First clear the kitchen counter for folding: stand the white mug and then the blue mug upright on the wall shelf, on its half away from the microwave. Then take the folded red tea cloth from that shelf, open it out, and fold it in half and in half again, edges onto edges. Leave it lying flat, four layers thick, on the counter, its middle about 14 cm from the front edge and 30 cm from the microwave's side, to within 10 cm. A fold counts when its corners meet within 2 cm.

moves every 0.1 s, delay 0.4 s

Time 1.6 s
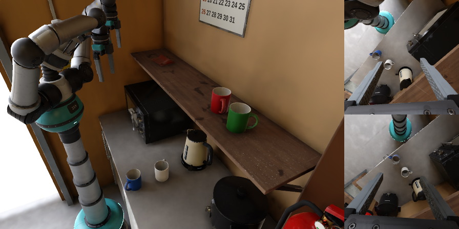C535 R434603472500600501529499596080e391560421 L430595535500600499530501595080e385569572

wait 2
R500501501
R500503502502501501500
R501505504503501502500
R502506505504501502500
R502507508506502503500e510507494
R501508509507503504500e512510491
R501510510508503504500e512511491
R501511511509504505500e513512491
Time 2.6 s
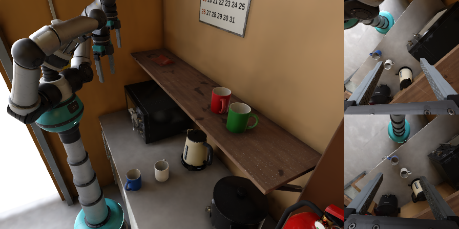C535 R434605473499600503530497595080e392561421 L430595535500600499530501595080e385569572

R501511513510505506500e514514490
R501511515511506507500e516516490
R500511516512506509500e516518488
R500510516513507510500e517520488
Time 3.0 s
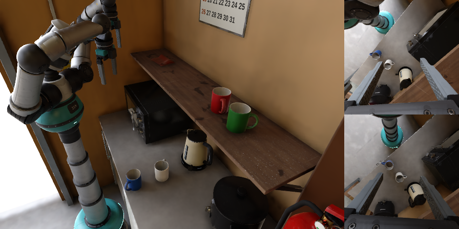C535 R435608477494599513534490593080e396565418 L430595535500600499530501595080e385569572

R499509517513508511500e517523487
R499508518514509512500e517526486
R499507518515510513500e516529485
R499505517515511515500e515531485
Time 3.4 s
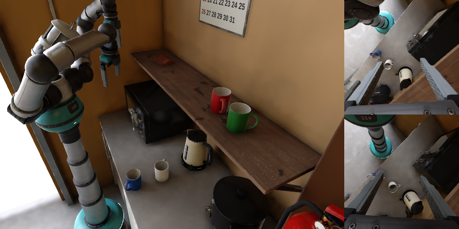C535 R435614484484593532545478587080e404574412 L430595535500600499530501595080e385569572

R500502516515512517500e514534486
R501500516516512519500e512536486
R503498514516513520500e510539485
R505497512515514522500e508541485
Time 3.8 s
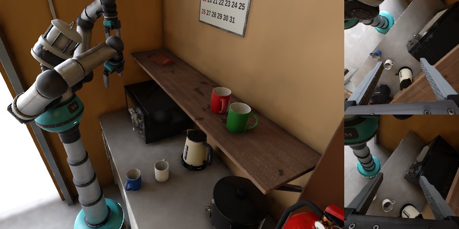C535 R435617491474582551559471575080e410583407 L430595535500600499530501595080e385569572

R507496509516514524500e506544486
R509494506516514525500e502545486
R513494502515515526500e498545486
R515494499515515528500e496546487
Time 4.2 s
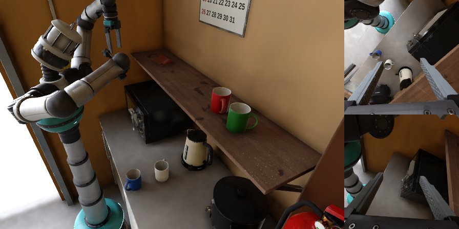C535 R436616498466555576582477553080e416602399 L430595535500600499530501595080e385569572

R518495495515514530500e492547489
R521498490515514531500e488549490
R523500486516514532500e484548491
R525505482516514533500e480545491
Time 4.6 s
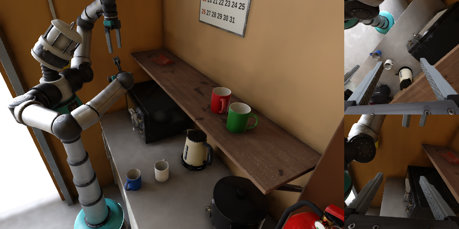C535 R440614500468526591594498533080e416617395 L430595535500600499530501595080e385569572

R527509479515513534500e477543493
R528513475515512534500e474541494
R528518471516512534500e471539495
R526523469516512534500e468537496
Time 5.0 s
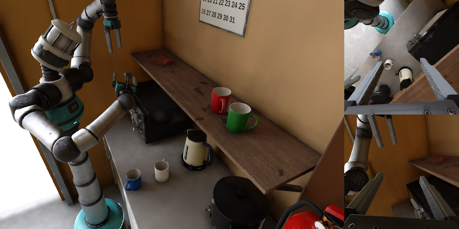C535 R450614494488488599589543516080e409642390 L430595535500600499530501595080e385569572

R524528466516511534500e465534498
R522534464517511534500e463531498
R519538463517511534500e462527499
R515542463516511533500e461523500
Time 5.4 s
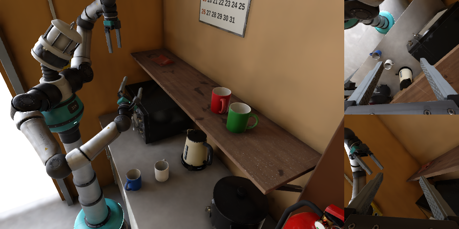C535 R461619484514469594564575515080e400655388 L430595535500600499530501595080e385569572

R511545462516511532500e460519500
R506548463516511531500e460515501
R502551463516511530500
R497551464516512528500
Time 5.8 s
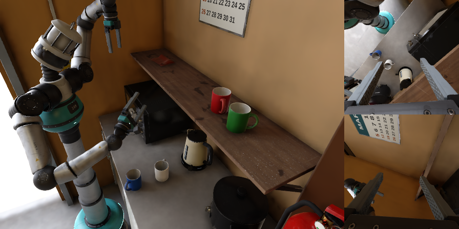C535 R471634468548462579523593530080e384669387 L430595535500600499530501595080e385569572

R492551465515512527500
R488551467514512526500
R485550469514512525500
R481548471514512524500
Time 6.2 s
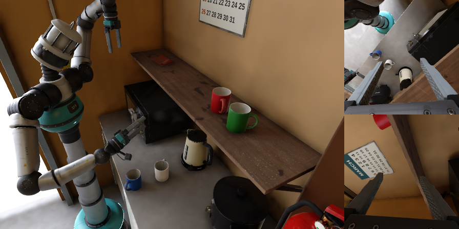C535 R473658449578476559484582554080e362676387 L430595535500600499530501595080e385569572

R478546472513511522500
R476543474511511520500e472493499
R474540477510512520500
R473537479510512519500
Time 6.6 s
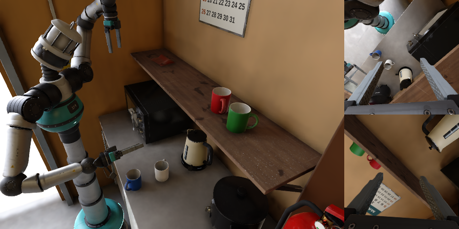C535 R468678437591496542469561573080e350676387 L430595535500600499530501595080e385569572

R472534481510511517500
R472531482508510515500e480489499
R473528484507510514500e483488498
R474525485507510513500
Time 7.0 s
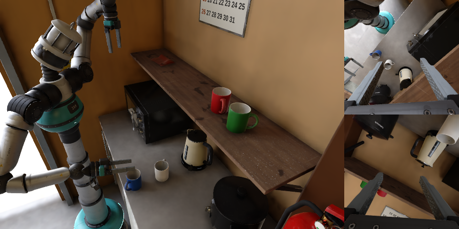C535 R457697425594519527468536587080e337673388 L430595535500600499530501595080e385569572

R475522488506509512500
R477519489505508511500
R478516490504507510500
R480514492503506508500
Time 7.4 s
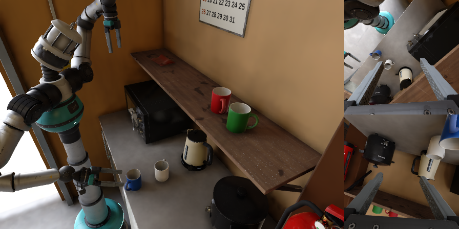C535 R444711417591539516476517596080e328669387 L430595535500600499530501595080e385569572

R483512493503505507500e494492498
R486510495503505506500e496492496
R488507495502504505500e497494498
R491506497501503504500e496496499
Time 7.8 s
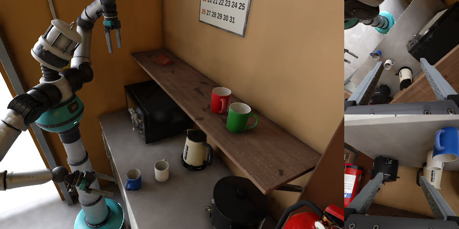C535 R433720412584553508487505599080e321664388 L430595535500600499530501595080e385569572

R494504498501502503500
R496502499
hold
hold
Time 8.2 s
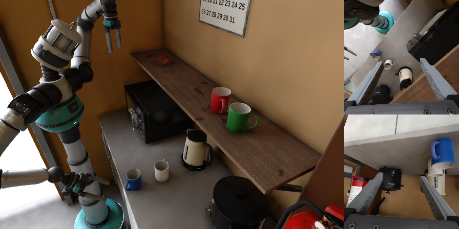C535 R426724409580560505494501600080e320661387 L430595535500600499530501595080e385569572

hold
hold
L502503498498500500500
L506507494496501501500
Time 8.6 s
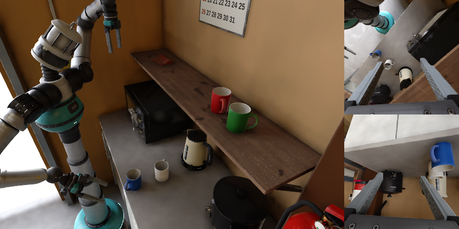C535 R425725409579562504495500600080e319660386 L430595535500600499530501595080e385569572

L510511490493502502500
L514515485489502502500
L517520480486501503500e514510508
L519523475483501504500e516512509
L520525470480500505500e520516511
L520526467478498506500e522521513
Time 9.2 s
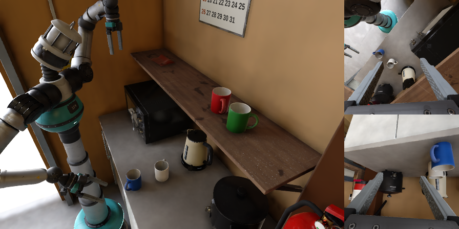C535 R425725409579562504495500600080e319661386 L432597532498600493531507595080e388570573

L520526464475496507500e522525514
L520525461473494509500e522528514
L521524460471492510500e523533514
L522523460470488512500e521538514
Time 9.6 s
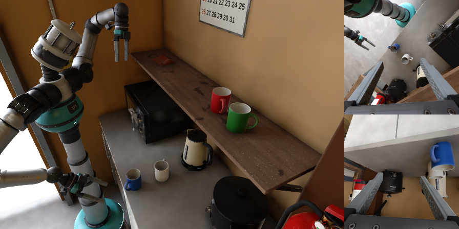C535 R425725409579561504495500600080e319661386 L440607522492595469531532590080e395576577

L523521462471485514500
L525520466472482516500
L527522471472479519500
L529525477474476521500e505548510
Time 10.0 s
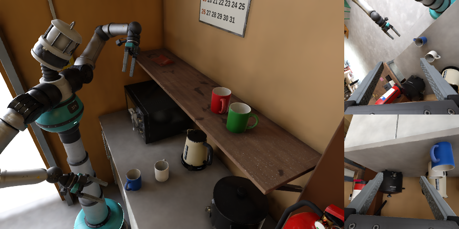C535 R425725409579562504495500600080e319660386 L449618505484574434517567572080e405588583

L531529483477474523500
L530534489480473524500
L527542495483472526500
L523548500486473528500
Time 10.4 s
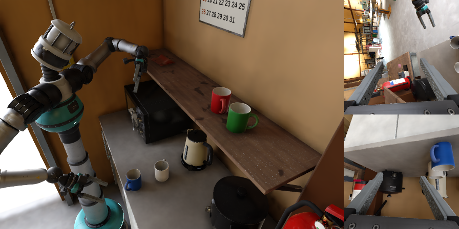C535 R425725409579562504495500600080e319661386 L461628489494531405476592532080e412611589

L517554505490474529500
L509558507493475528500
L501561508495477528500
L493561508496479528500
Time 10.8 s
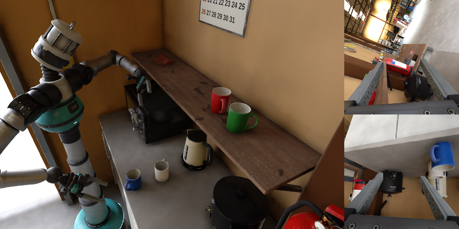C535 R425725409579562504495500600080e319661386 L473644485526508404438578489080e410633590

L487558508498481527500e479527495
L481553507500484525500e479523495
L477548505501488522500e480519495
L477541504501490519500e482516495
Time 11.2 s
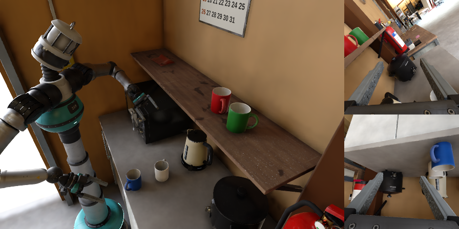C535 R425725409579562504495500600080e319661386 L477666487551514415422548460080e404645590

L478534503501492517500e485513495
L480526502501494514500
L485519502501495510500
L490512501501497507500
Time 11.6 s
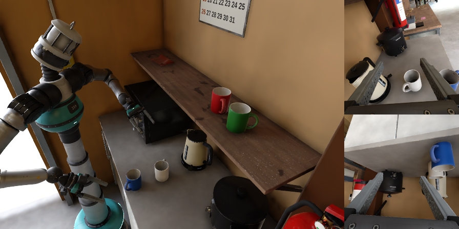C535 R425725409579562504495500600080e319660387 L468692490561536430422515439080e392657587

L495505500
L499501500
hold
hold
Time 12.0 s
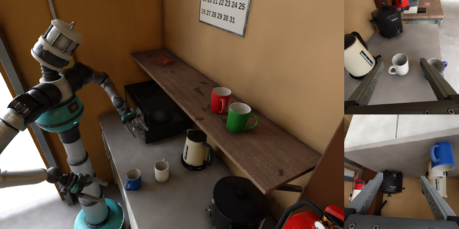C535 R425725409579562504495500600080e319661387 L460703491559549436426501432080e388660585

L504505495501498501496
L509511488502495503487
L516520478504491506500e509544466
L520527469506489508488e513554448
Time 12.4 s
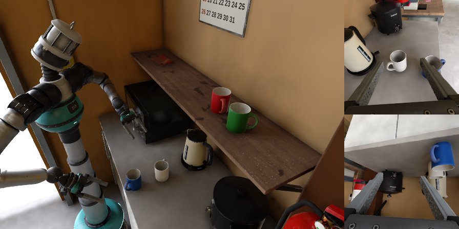C535 R425725409579562504495500600080e319661387 L459703491559550436426500432080e388660586

L522530463507488509500
L522531463507487510491
L522532464507487510500
L521532467507488509497
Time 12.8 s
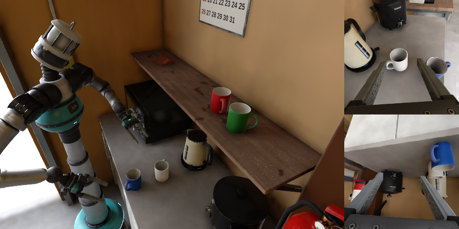C535 R425725409579562504495500600080e319661386 L466712482561558446435499424059e392677571

L519534473505492506500e512512450
L516534481503495503500
L511529490
L508521496
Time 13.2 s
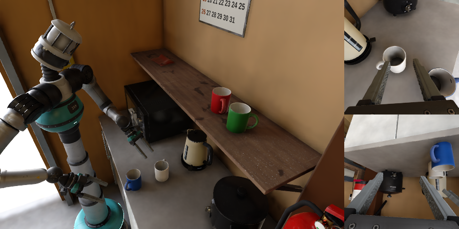C535 R425725409579562504495500600080e319661386 L474724468561570462448499414047e398689550

L504511499
hold
hold
L500500500500500501500
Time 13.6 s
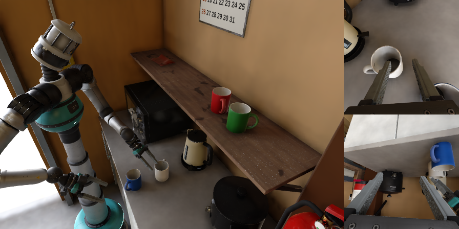C535 R425725409579562504495500600080e319660387 L481737461560574470454501411047e403693533

hold
hold
L502504501500500500497
L504509501500500500496
L507515499
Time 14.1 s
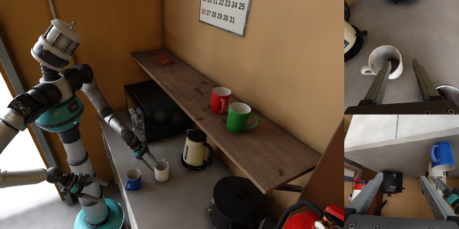C535 R425725409579562504495500600080e319660387 L482738460559574470454500411047e404693532

L510518496
L512518494
L512516494
L510513495
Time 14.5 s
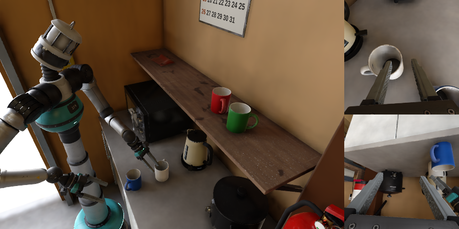C535 R425725409579562504495500600080e319660387 L483741461559575470454500411043e405692531

L507509496
L504504498
hold
hold
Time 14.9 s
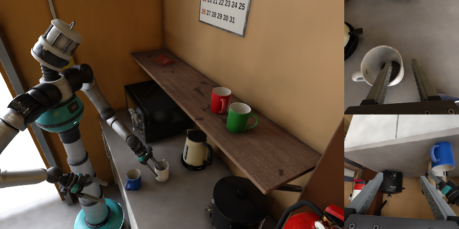C535 R425725409579562504495500600080e319660387 L487748459559575470454500411043e407692527

L499501500500500500460
L499501500500500500460
L500500500500500500460
hold
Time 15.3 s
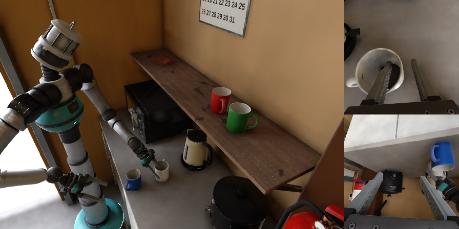C535 R425725409579562504495500600080e319660387 L490750457559574470454500411043e409691525

hold
hold
hold
hold
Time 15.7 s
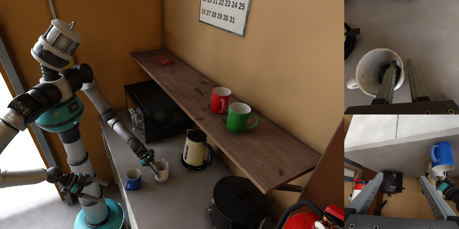C535 R425725409579562504495500600080e319660387 L490750457559574470454500411018e409691525

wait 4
L500492500e497501502
L500482500e498501504
L502469500e501499507
L502460499e504498507
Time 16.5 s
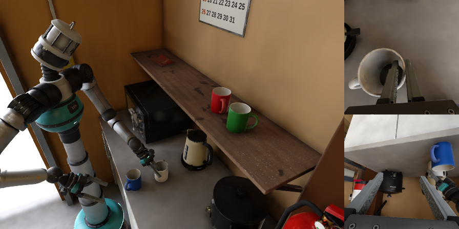C535 R425725409579562504495500600080e319660387 L490750457559575470454500411013e409691525

L503453499e506497505
L502451498500499499500
L503449497500498499500
L503446495500498500500
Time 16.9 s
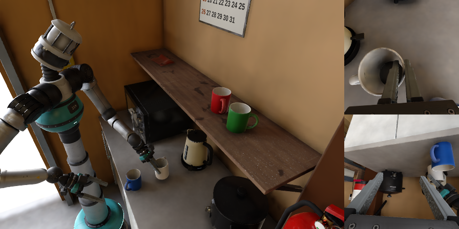C535 R425725409579562504495500600080e319661387 L489739457559575469454500411011e409691527

L504445495500498500500
L504445495500498499500e518492485
L504445495500498499500e519490481
L503444494500498500500e522486480
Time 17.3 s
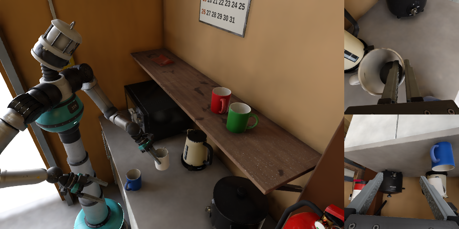C535 R425725409579562504495500600080e319660387 L490720456560574470456500410011e412690527

L503444494500498500500e529480484
L504445495500498499500e532475487
L503445495500498499500e534470489
L502445494500498500500e534465489
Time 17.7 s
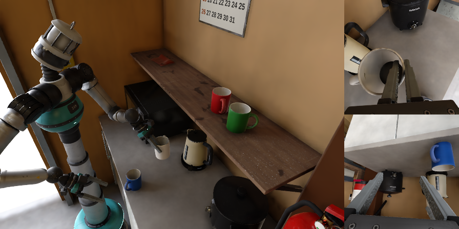C535 R425725409579562504495500600080e319661387 L491696455560575472458500409011e420686522

L503445495e534459492
L503445495500499500500e533454496
L504445495500498499500e531448498
L503444495500498499500e527445498
